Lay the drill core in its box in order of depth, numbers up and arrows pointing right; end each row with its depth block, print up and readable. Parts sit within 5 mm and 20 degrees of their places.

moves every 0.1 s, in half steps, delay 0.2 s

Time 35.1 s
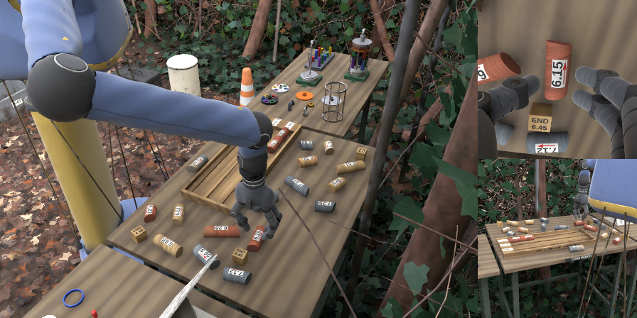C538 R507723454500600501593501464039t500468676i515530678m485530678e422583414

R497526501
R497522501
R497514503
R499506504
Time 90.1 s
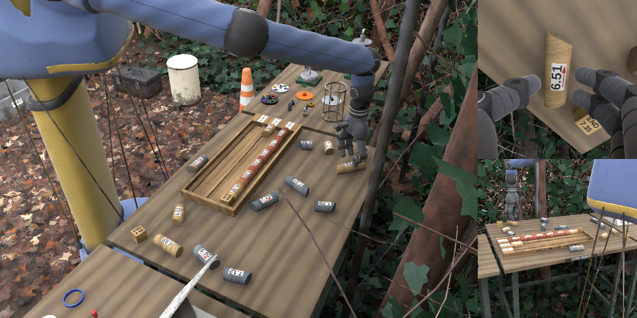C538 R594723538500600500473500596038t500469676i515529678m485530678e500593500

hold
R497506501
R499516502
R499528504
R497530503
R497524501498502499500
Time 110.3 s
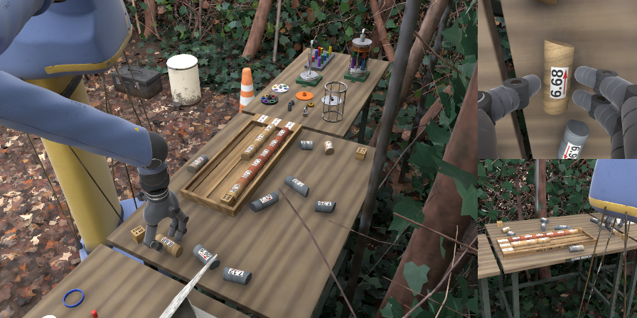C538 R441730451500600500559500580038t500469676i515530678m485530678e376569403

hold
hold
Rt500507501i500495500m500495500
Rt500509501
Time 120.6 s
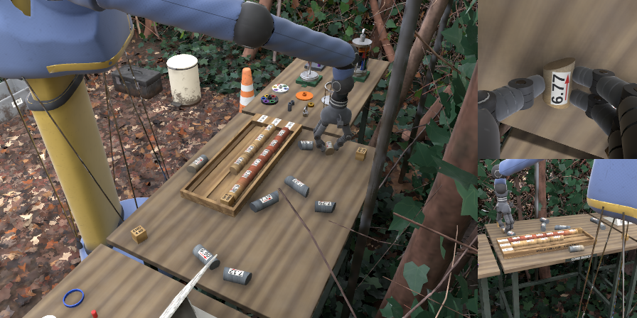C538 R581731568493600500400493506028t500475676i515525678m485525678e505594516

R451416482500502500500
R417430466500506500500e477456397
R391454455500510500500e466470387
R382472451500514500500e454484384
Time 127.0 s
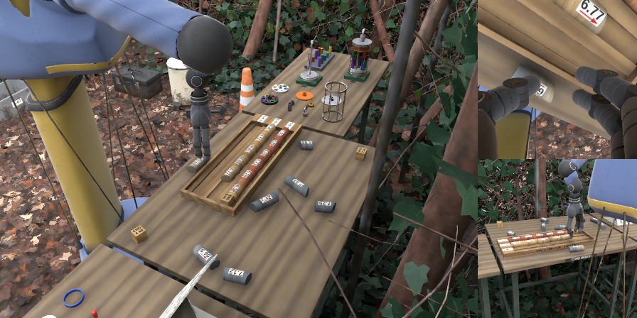C538 R462713542502599486509485401039t500468677i515530678m485530678e481583459

R468516518494420498500
R470522517497440497500
R476528512499460497500
R486528508498478499500
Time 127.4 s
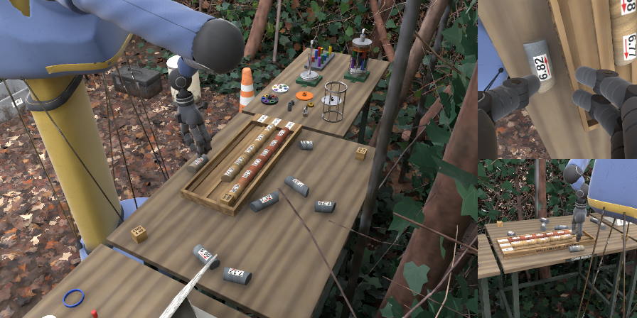C538 R456716546514598486569480431039t500468677i515530678m485530678e486589468

R492524505
R496512505
R497502503501500498500
hold
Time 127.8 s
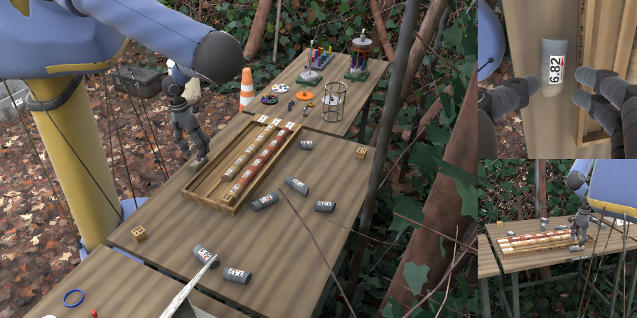C538 R453723548517598488581479446039t500468677i515530678m485530678e485596470

hold
hold
hold
hold
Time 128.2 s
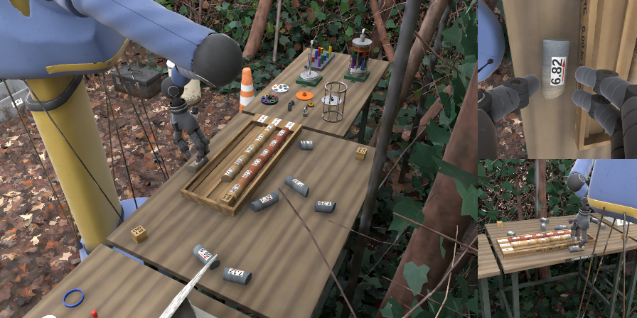C538 R452723548518598488581479446039t500468677i515530678m485530678e485597470

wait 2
R497506501
R500514500
R500522500
R499526502
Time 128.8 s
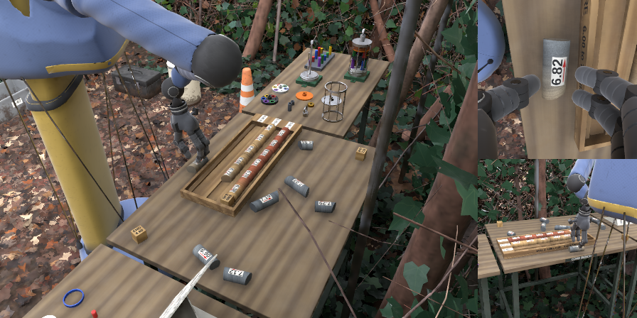C538 R452724548518598488581479446039t500468677i515530678m485530678e485598469

R497524503
R495516502
R494508504
R494504504
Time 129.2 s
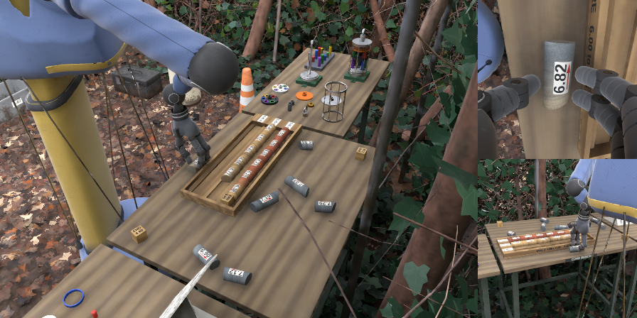C538 R453730548518598488581479446039t500468677i515530678m485530678e483602468

R493500506501500503500e493494485
R491496507504500506500
R491496507
R494498504501500503500
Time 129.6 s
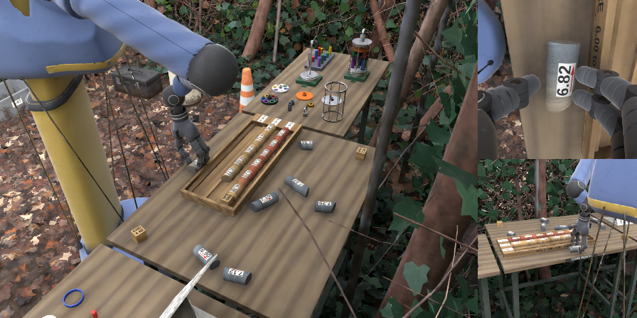C538 R452731548516598489582480446040t500468677i515530678m485530678e482603468

R499500502
R502504501i500499500
hold
R499498502
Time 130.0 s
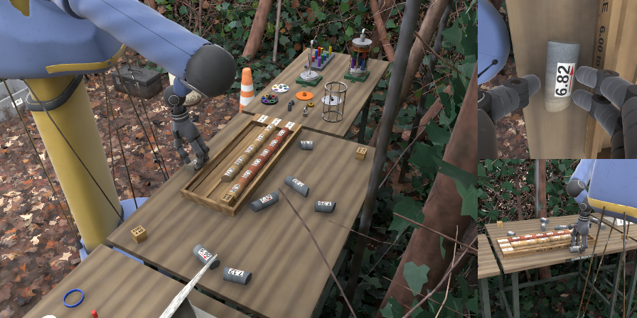C538 R451732548515598490582482445040t500468677i515531678m485530678e481602466

hold
hold
Rt500504500i500496500m500496500
Rt500505500i500495500m500495500
Rt500505500i500499500m500495500
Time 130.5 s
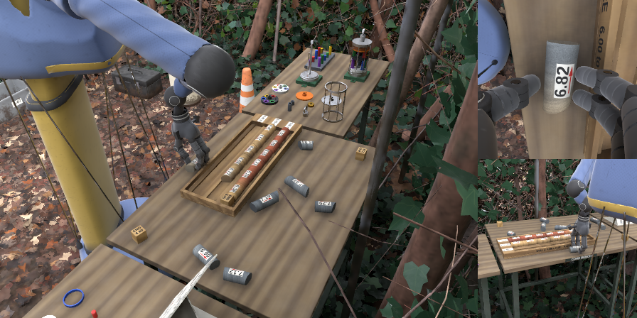C538 R451732548515598490582483445039t500468677i515530678m485530678e481602466

R497498501t500505500i500501500m500495500
Rt500505499i500495499m500496499
Rt500515494i500487496m500488496
Rt500524489i500479493m500480492
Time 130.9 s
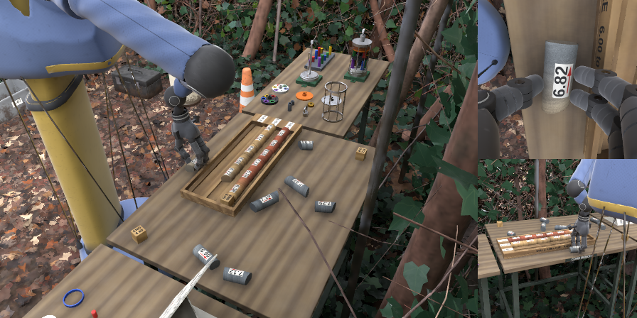C538 R451732548515598490582483445032t500473677i515529678m485526679e480602466

Rt500526488i500479493m500479492
R499494502t500527489i500478493m500478492
R499482504t500526489
R499468504
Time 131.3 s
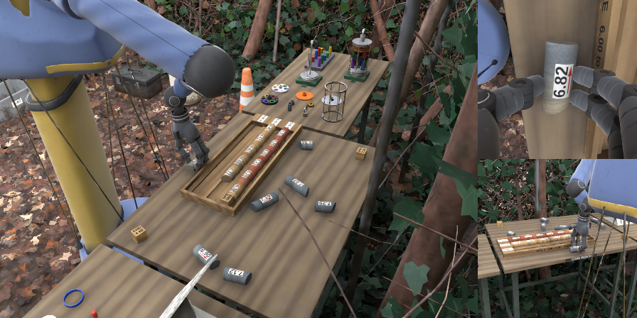C538 R451732548514598490582483445028t500475676i515526678m485525678e480602466

R497458503
R497452501
R500452500500502500500
R504454495500506500500
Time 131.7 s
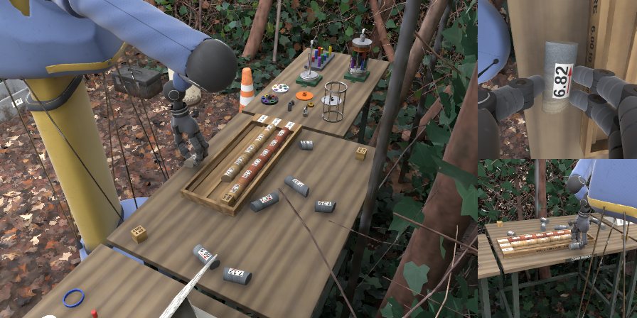C538 R451725548515598490582483445028t500475676i515526678m485525678e482599466

R508458490500518500500e500460483
R515462484499536502500e497460480
R517468479501558503500e487462467
R521472474503578503500e476460457
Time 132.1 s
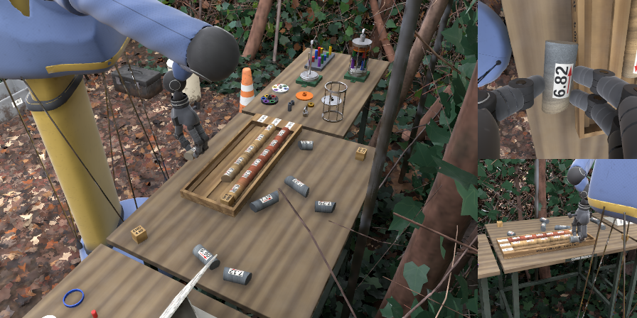C538 R453716546513599490576483437028t500475676i515526678m485525678e483591465

R524478471506594502500e463464445
R525484469506600502500e452472435
R525488469506602500500e446476433
R525490467504602500500
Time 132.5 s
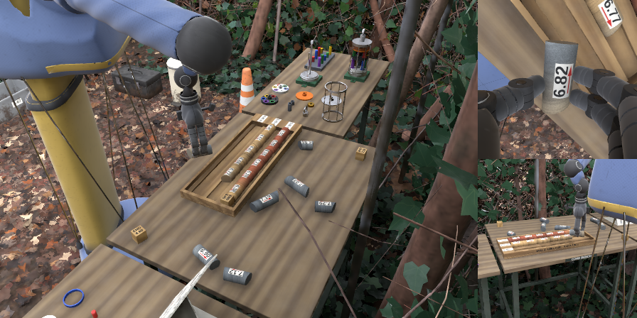C538 R458711540504599487525487404028t500475676i515526678m485525678e479583457

R528492466505602498500
R525494467506604496500
R523498466506604496500e430492437
R524500464504604495500e432494442
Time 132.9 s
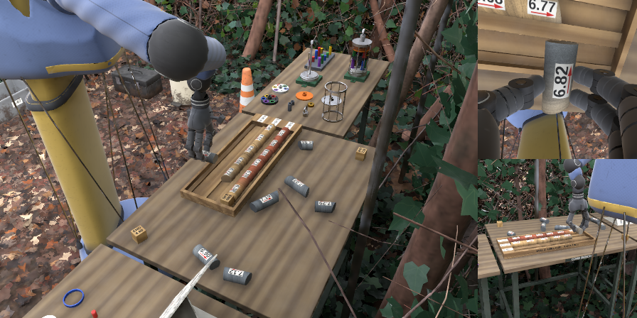C538 R464710532496600492450491414028t500475676i515526678m485525678e468579443

R525500467502602494500e437500451
R523502468503600493500e438500455
R523506466501598492500e445504464
R523510468500594494500e455506472
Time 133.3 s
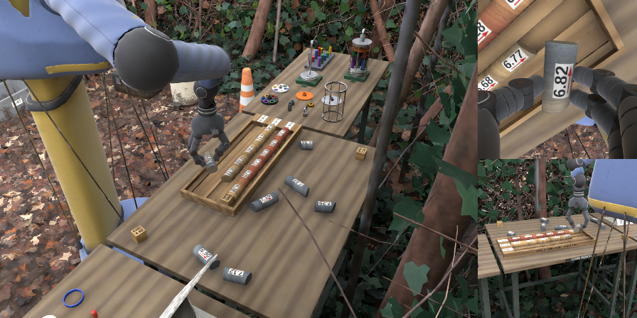C538 R469711525496600499403495475028t500475676i515526678m485525678e454578432

R520516471500576496500e467508481
R518522475500556496500e473510486
R514528480499534497500
R508532486498516499500
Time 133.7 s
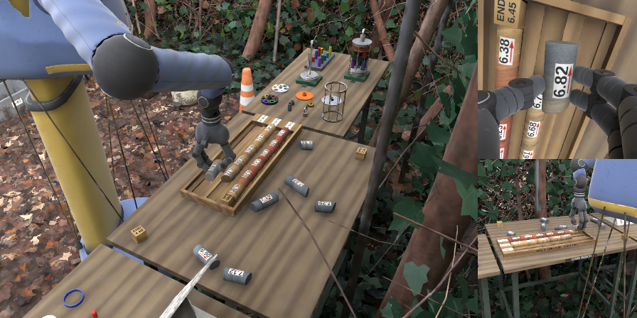C538 R475715518499600500407499538028t500475676i515526678m485525678e446579426

R504530495
R501526498
R497512501
R497502501
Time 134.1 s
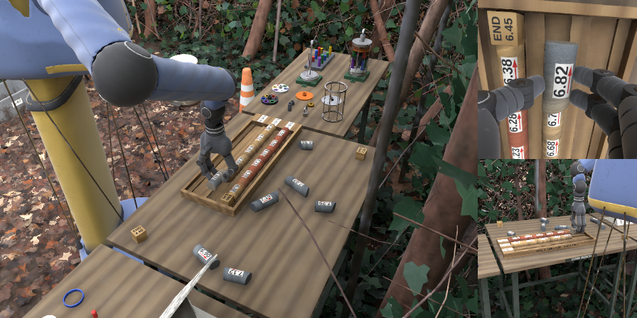C538 R477722515500600500413500549028t500475676i515526678m485525678e445583426

R499496502
hold
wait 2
R502510505500498500500
R508522507500494500500
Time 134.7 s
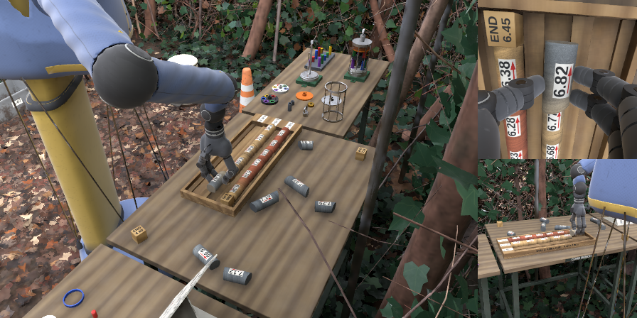C538 R477724515500600500412500548028t500475676i515526678m485525678e444584426

R507522509
R503518510
R500510506
R500502506
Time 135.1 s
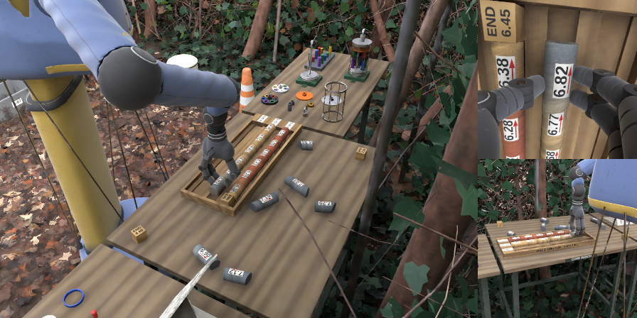C538 R478728516500600500411500546028t500475676i515526678m485525678e447586428

hold
R499498504
hold
hold
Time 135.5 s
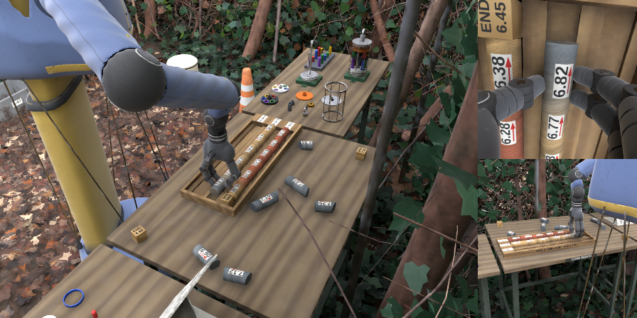C538 R479729516500600500411500546028t500475676i515526678m485525678e447587428

R497500503t500513496i500489497m500489497
Rt500499500i500499500m500499500
R496498505t500499500i500501500m500501500
R496494505t500498500i500503500m500503500
R497480503t500499500i500504500m500504500e496486494
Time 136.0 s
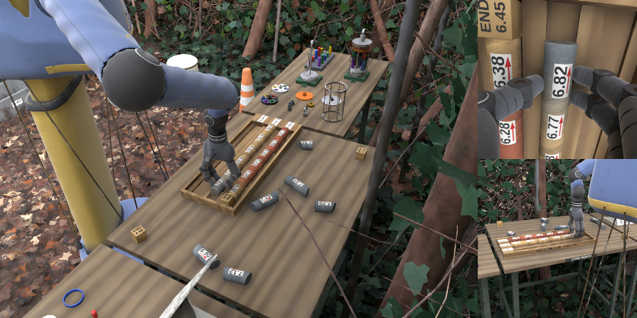C538 R478729517500600500411500546031t500472676i515526678m485525678e447587428

R496460500e492474488
R486446492500504500500t500499499i500501500
R473444481500508500500t500498500
R463452469498522499500
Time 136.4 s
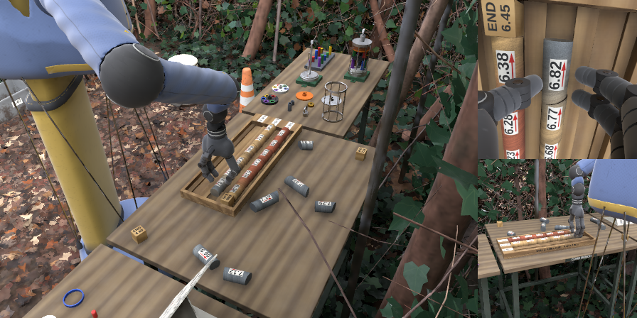C538 R478724516500600500411500546036t500471676i515530678m485529678e447585428

R453466461498538499500
R448476457499558502500
R446482456499574502500t500499500e427486462
R447488454499588502500e425484465
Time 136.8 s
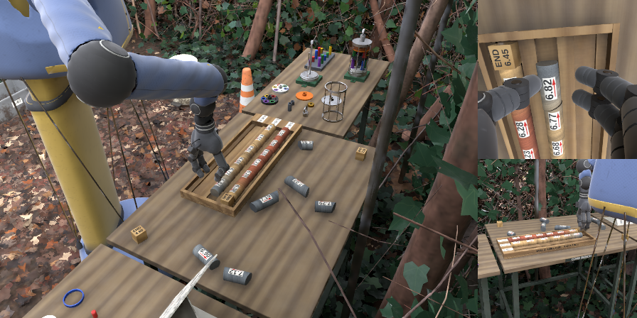C538 R469715509501600500424501565038t500469676i515530678m485530678e436580420

R445490454499596502500e419486465
R445494454499600502500e418488469
R444496455501602503500
R445496454501602503500
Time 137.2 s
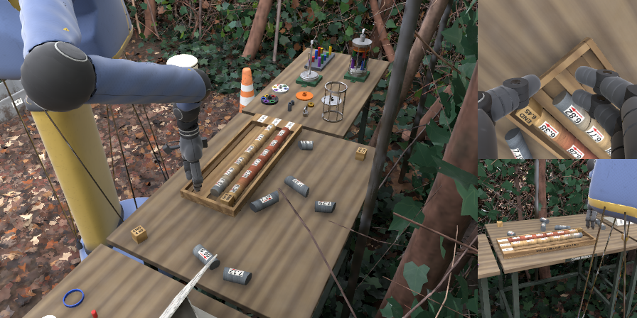C538 R457713498499600500481500598039t500469676i515530678m485530678e420577412

R443498453501600503500
R443498453501600503500
R445496454501600503500
R445496454502600501500
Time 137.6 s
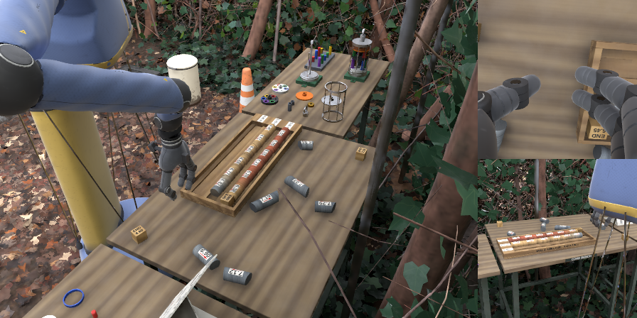C538 R445713488498600502555500583039t500468676i515530678m485530678e400574406

R442500455502600501500
R443502453502600501500
R445502454503600499500
R445504454503598499500
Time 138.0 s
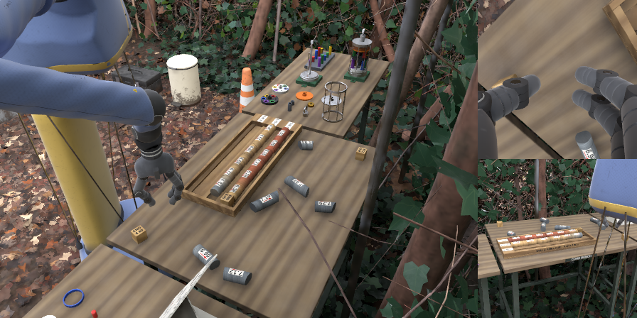C538 R433713477499600505598500521039t500468676i515530678m485530678e378569403

R445508454503592499500
R448514457501580498500
R452520463501564498500
R469522475501544498500e449504504
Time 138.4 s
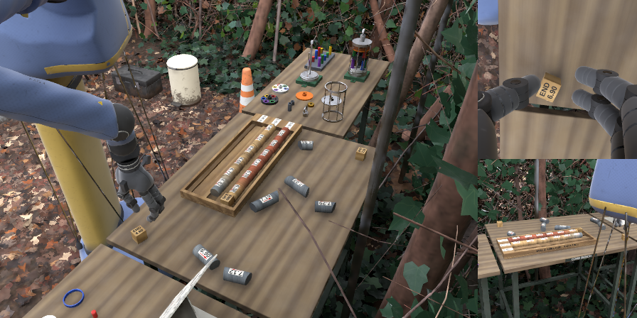C538 R422715467503600506587500451039t500468676i515530678m485530678e358561403

R482522487500524500500
R493514497500512500500
R496502500500504500500
hold
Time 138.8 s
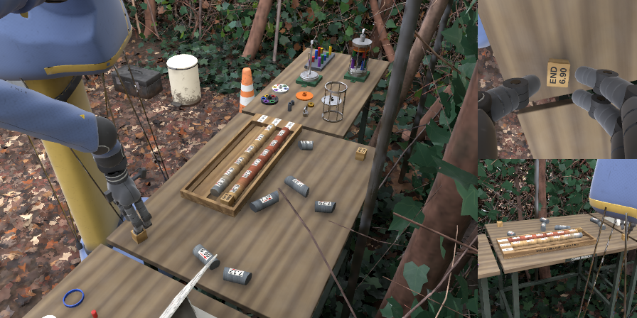C538 R416720461505600505570500428039t500468676i515530678m485530678e349560404

hold
R499498504
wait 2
R501498503
hold
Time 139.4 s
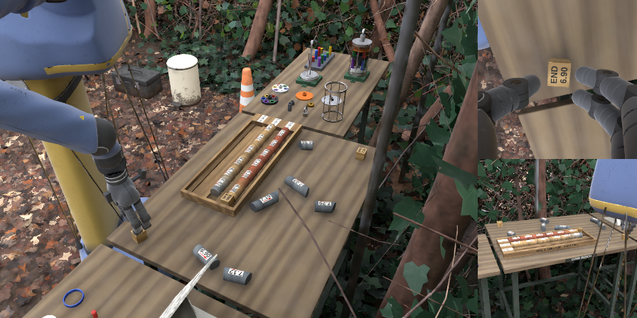C538 R416721462505600505569500428039t500468676i515530678m485530678e349561404

hold
hold
R498508499t500498500i500503500m500503500
R499520497
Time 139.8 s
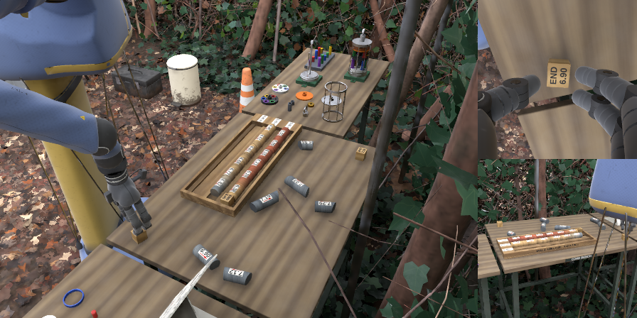C538 R416721462505600505569500428039t500468676i515530678m485530678e349561404

R499532497t500498500i500502500
R498538499
R499532502
R499520502e525504497
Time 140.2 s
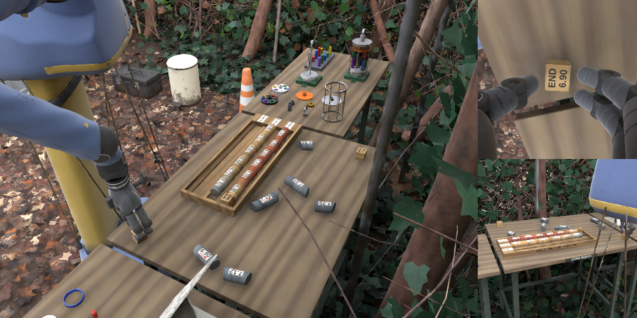C538 R416726461505600505569500428043t500466676i515532678m485532678e353562404

R497508501e516498497
hold
hold
hold
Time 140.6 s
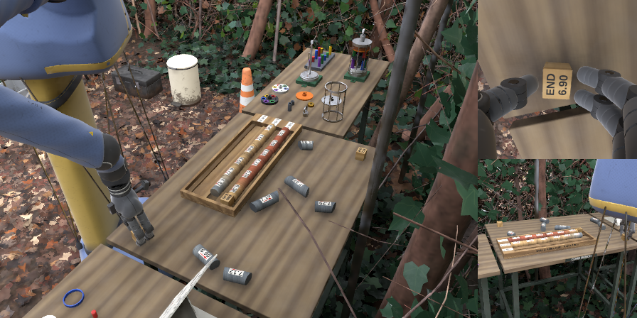C538 R416731461505600505569500428044t500466676i515532678m485532678e359563403

hold
hold
R499496502
hold
R499496502
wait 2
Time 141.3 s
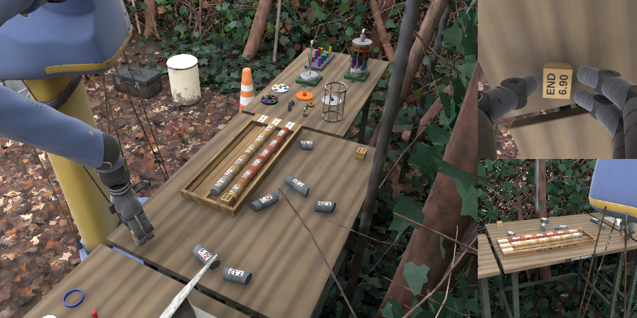C538 R416730461505600505569500428044t500466676i515532678m485532678e359563403

Rt500504500i500496500m500496500
R499496502t500512500i500488500m500488500
R497494501
R497496501t500506498i500494498m500494498
Rt500514494i500489496m500490496
Rt500522491i500484494m500484494
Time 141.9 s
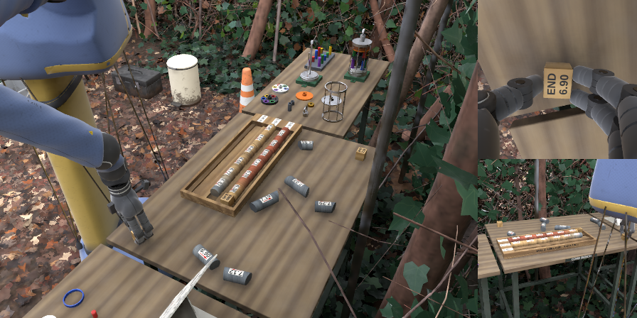C538 R416730461505600505569500428029t500474677i515525679m485525679e359563403

Rt500523490i500482493m500482493
R499494502t500524490i500481493m500481493
R499478502t500525489i500479492m500479492
R499462504
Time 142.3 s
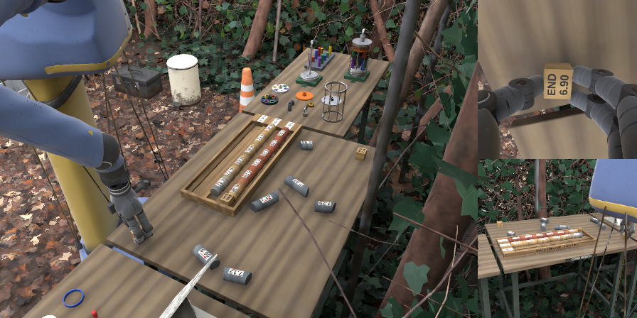C538 R416730461505600505569500428026t500476676i515524678m485524678e359563403

R499450504
R502442505500498500500
R512444513500492500500
R524454522500482500500
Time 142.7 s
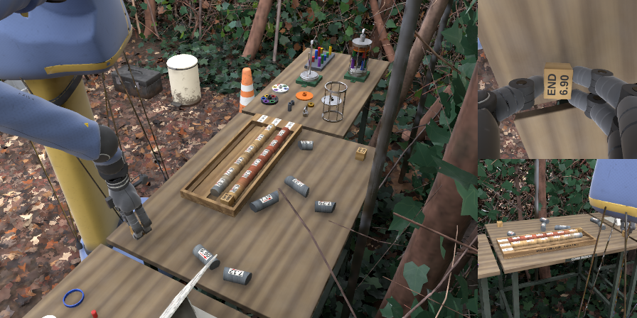C538 R416723461505600505569500428026t500476675i515524677m485524677e353560404

R534464528499464502500
R542470531499444502500
R547478535500424500500e545522494
R546484537500408500500
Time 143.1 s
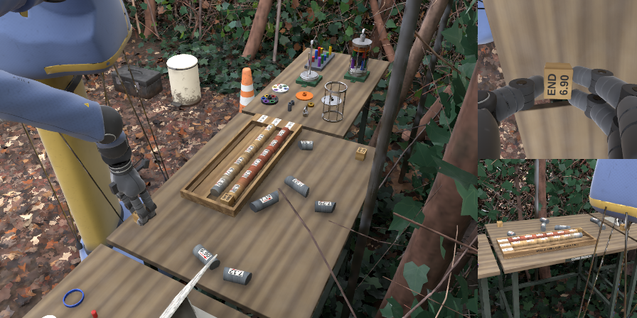C538 R421713465505600506580500439026t500476675i515524677m485524677e352559404

R546486537499398502500
R546490537497396501500
R547494539498396499500
R547494539500394500500
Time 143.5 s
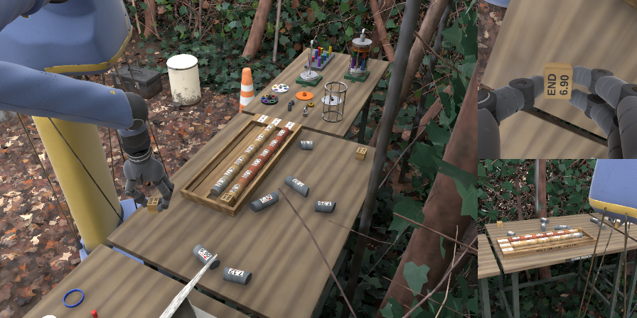C538 R431709472500600507600500502026t500476675i515524677m485524677e365564403

R545494539499396502500e588524505
R545496539500396500500e589520512
R545498539498394499500e589520514
R543500538497396501500e588522516
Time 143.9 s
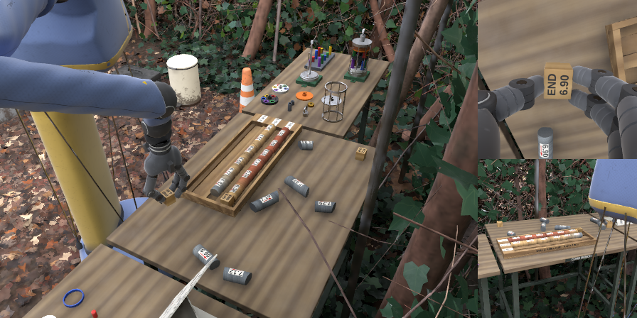C538 R441709480495600505568500573026t500476675i515524677m485524677e384570404

R547500539498394499500e587518520
R545502539500396500500
R543504538500398500500
R541506539498400499500
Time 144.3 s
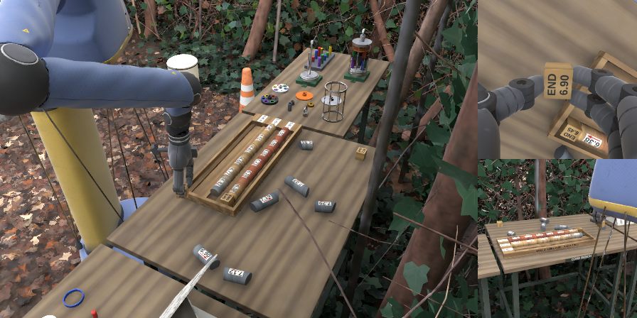C538 R452709488493600500494500600026t500476675i515524677m485524677e405575407

R542510537498414499500
R542514535498428499500
R539524534500450500500e553514524
R532530529500470500500
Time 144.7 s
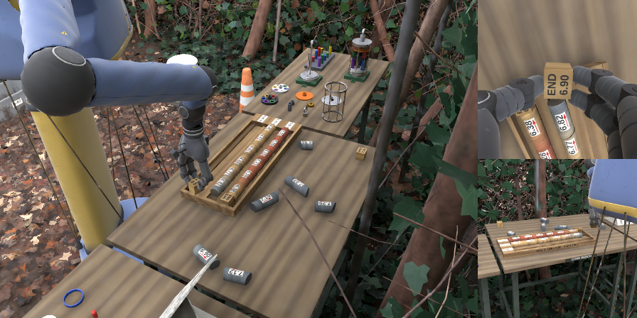C538 R462711495495600495429500570026t500476675i515524677m485524677e421579413

R521530519500486500500
R507526509
R500514504501500498500
hold
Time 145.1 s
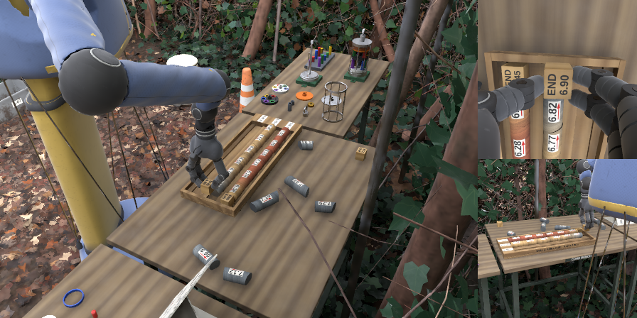C538 R469718501496600494413500549026t500476675i515524677m485524677e432583419

R497496501
hold
hold
hold
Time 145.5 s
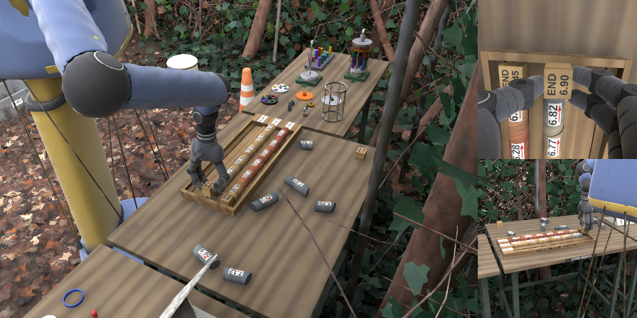C538 R470720501497600494413500549026t500476675i515524677m485524677e433584419

R504502506501502503500
R507508509503504503500
R505508508501502503500
R500506504
R499512504
